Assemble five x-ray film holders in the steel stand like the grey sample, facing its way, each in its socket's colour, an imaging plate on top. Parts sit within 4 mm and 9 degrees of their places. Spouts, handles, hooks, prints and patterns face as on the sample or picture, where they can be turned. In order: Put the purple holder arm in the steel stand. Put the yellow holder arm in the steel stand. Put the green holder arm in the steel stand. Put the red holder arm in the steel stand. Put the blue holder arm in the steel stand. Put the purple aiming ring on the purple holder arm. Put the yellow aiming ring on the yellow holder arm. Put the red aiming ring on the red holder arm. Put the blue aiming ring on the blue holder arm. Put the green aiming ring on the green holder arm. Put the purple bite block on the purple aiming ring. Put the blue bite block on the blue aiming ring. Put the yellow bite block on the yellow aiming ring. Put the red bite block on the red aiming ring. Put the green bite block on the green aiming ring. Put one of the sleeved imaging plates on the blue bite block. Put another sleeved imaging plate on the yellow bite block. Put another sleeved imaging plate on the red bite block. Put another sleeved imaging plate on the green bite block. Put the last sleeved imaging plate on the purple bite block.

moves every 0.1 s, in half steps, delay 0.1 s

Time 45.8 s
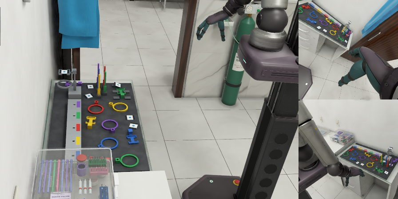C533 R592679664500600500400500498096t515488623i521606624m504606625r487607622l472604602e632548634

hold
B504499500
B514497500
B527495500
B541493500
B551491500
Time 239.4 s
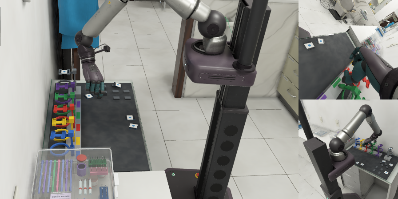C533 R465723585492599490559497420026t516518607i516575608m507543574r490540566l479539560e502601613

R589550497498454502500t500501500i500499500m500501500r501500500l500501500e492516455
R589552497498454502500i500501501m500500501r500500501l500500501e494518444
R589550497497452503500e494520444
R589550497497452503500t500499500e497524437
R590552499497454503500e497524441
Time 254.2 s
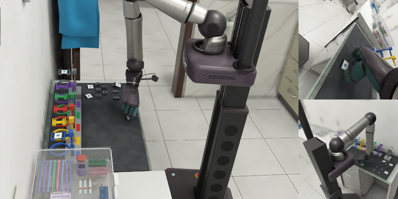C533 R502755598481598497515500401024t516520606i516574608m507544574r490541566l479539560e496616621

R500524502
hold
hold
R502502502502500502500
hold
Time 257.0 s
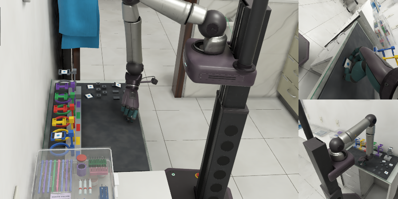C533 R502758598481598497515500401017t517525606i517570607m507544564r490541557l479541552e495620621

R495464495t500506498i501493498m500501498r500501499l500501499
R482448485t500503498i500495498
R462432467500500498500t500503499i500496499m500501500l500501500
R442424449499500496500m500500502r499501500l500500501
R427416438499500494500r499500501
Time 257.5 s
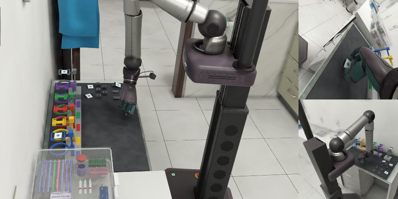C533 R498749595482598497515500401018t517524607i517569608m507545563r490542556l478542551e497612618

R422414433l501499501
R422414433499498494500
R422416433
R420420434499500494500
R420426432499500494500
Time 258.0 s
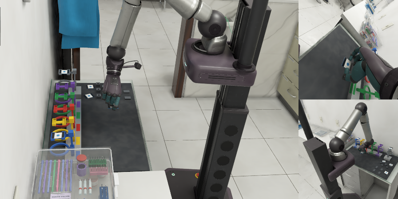C533 R481731580485599496516499401017t517524607i517569608m507545564r490542558l479541552e504597604

R415438430
R414448427499500496500
R410460425499500496500
R407470422499500494500
R405484420
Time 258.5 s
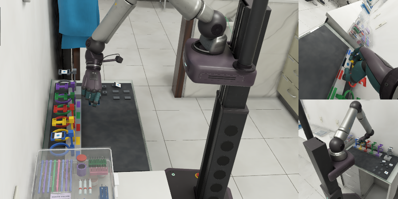C533 R462720565489599496516498401017t517524607i517569608m507545564r490542558l479541552e508594593

R402492419499500496500i501496498m500500501
R402500417497500497500
R402504419497498497500t500504499i501495498m500500499
R415510429497500497500t500505498r500501499l500501499
R432516441t500506498i501494498
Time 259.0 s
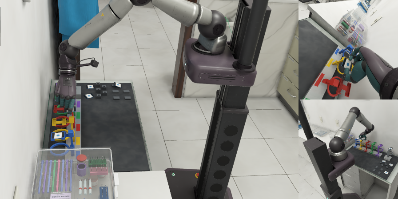C533 R441719547493600495516496401017t517524607i517569608m507545564r490542558l479541552e503608584

R457528464t500507497i501493497m500500499
R478536484500500500500t500508497i501492497r500500499
R493530497
Rt500505498i501495498
R502504502t500503499i501497499
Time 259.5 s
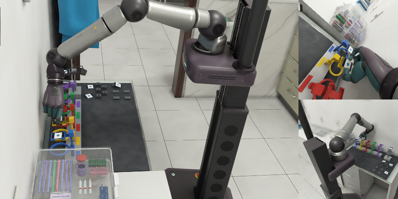C533 R434725541495600495516496401017t517524607i517569608m507545563r490543556l478542551e499622580

Rm500500501
Rr500500501l501499501
hold
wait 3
R502500502497502505500
R505502503495504507500e499488513
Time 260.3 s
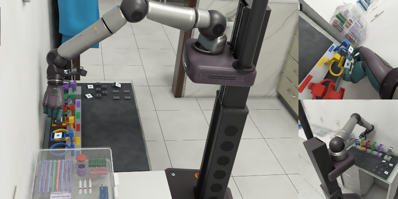C533 R434726541494600495516496401017t517524607i518569608m507545564r490542557l479541552e499623580

R505504503495504507500
R505504503
R502504502
R502504502
R502510502502502502500
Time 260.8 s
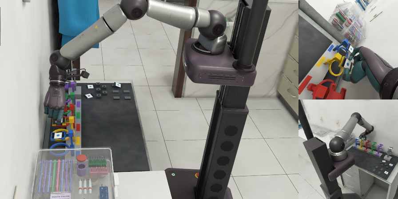C533 R434727540491599493514494401017t517524607i518569608m507545564r490542557l479541552e499621582

R504514501504502501500
R504518501
R505518503
R503512503502500500500i500496498m500500501
Rt501504499i500495498
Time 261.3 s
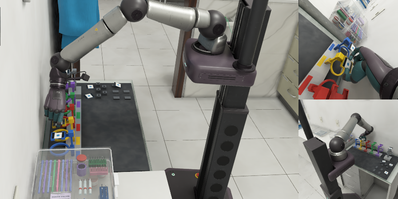C533 R434730540490599495513496401017t517524606i518569608m507545564r490542557l479541552e499622581

Rt501505499m500500499r500500499l500501500
Rt501506499i501493498l500501499
Rt501507498r500501499
Ri501492497
Rm500500499
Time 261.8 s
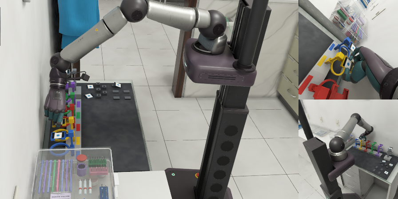C533 R434730540490599496514497401018t517524606i517569607m507545563r490543557l478542551e499623581

Rr500500499
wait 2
R503502503t501504499i501496499
R503498503t500500501i500499500r500500501
Rt500498500i500502500
Rt499495501i499504500
hold
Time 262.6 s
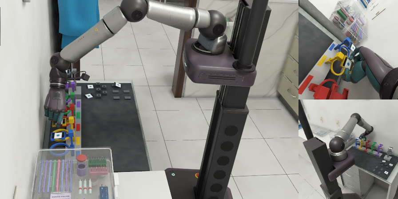C533 R434729541491599496514497401019t517523606i517570607m507545563r490543557l478542551e499622581

Rt500497500m500499502r500499501l500499501
Ri500501500m500499506r500498503l500498504
Ri500501500r500499503l501497504
R502484502m500500506r500499507l501499505
R502462502m500500506
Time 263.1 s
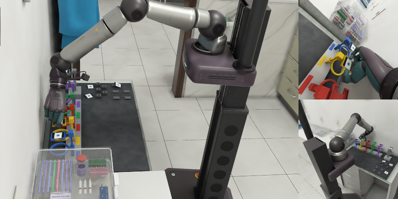C533 R434729541491599496514497401024t517519606i517574607m507544568r490541560l479539555e499622581

R506440511498500502500l500500503
R516430525499500504500r500500502
R530446551499502506500l500500502
R548478580500502508500i500500501m500500501
R561506603500502510500e510440555
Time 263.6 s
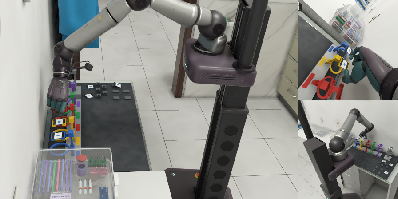C533 R437719546488599495513497401025t517519606i517574607m507544573r490541566l478539559e502612582

R568520614498502511500e505450569
R571524618498504511500e504458573
R571526618498504511500e502468573
R570526616498502511500e502474575
R571528618500502510500
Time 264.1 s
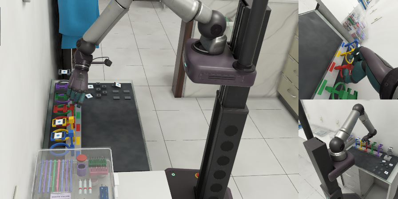C533 R450723569480598495511497401025t517519606i517574608m507543574r490541566l478539560e503600596

R569528618500502510500
R567528618500502510500
R563526619498502511500
R559528620498502511500
R555528621498504511500
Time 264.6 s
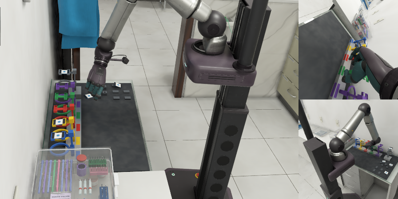C533 R464729594472596494510497401025t517519606i517574608m507543574r490541566l478539560e503598612

R551530622500504510500
R547530623500504510500
R544530626500502510500
R540530626499502513500e507536590
R536532627499502513500e510542592
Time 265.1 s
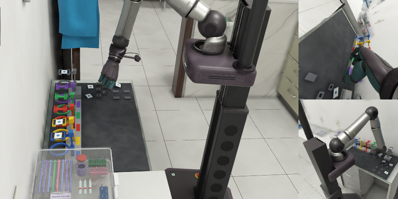C533 R474735621464593495507497400025t517519606i517574608m507543574r490541566l478539560e503602630

R532532628499504513500e514544591
R530532629500502510500e516548584
R530532630500504510500
R530532629500502510500
R528532621500504510500
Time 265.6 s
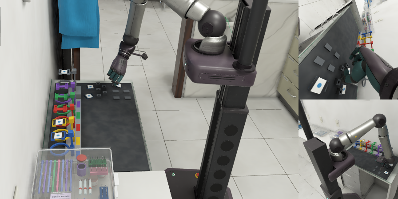C533 R480742648456590495506497400025t517519606i517574608m507543574r490541566l478539560e507612649

R524534601500502510500
R518538574
R511544541
R505540515
R503526503
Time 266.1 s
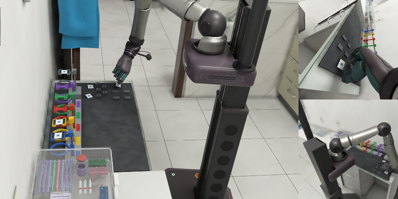C533 R483750666452587495505496400025t517519606i517574608m507543574r490541566l478539560e510623662

hold
hold
hold
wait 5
R499498496
hold
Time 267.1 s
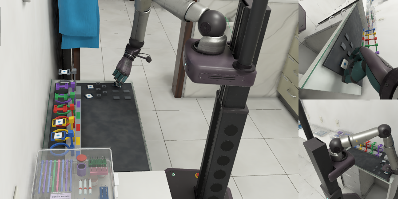C533 R483753666451587495505497400025t517519606i517574608m507543574r490541566l478539560e510626662

hold
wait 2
R503506497500500502500
R503512497
R503520497502498502500
R503520497
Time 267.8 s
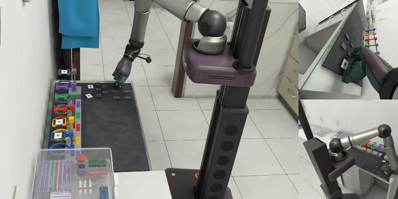C533 R483754665451587495505497400025t517519606i517574608m507543574r490541566l478539560e510627663

R503516497
R502508498500500500500
hold
hold
R502498500
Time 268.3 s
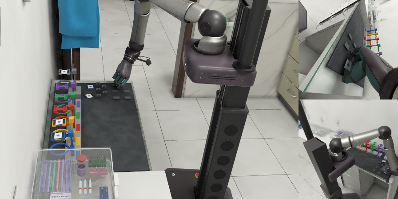C533 R483757665451587495505498400025t517519606i517574608m507543574r490541566l478539560e510629663

hold
Rt500504500i500495500
hold
Ri501495500
Rt500502500i501495500
Rt501503500i501495500
Rt500500499i500498499
Rt500503498i500496497m500500497r500500498l501500498
